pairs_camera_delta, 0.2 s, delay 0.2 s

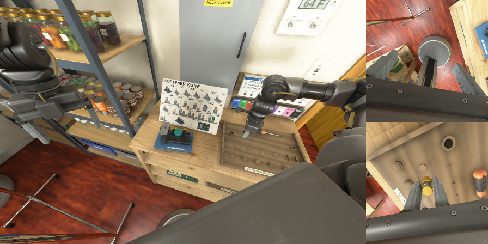R 340 64 669, 0 67 75, 43 -68 60, 23. L -316 24 351, -7 76 65, 82 -33 47, 110. Head -20 48. Camera 1509, 0 -67 -74

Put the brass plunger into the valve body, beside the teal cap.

R: position x=-102 y=-10 z=+0 rotation rx=+0.1 ry=-4.1 rz=-4.2 grip=-23 | L: position x=+0 y=+0 z=+0 rotation rx=+0.0 ry=+0.0 rz=-0.1
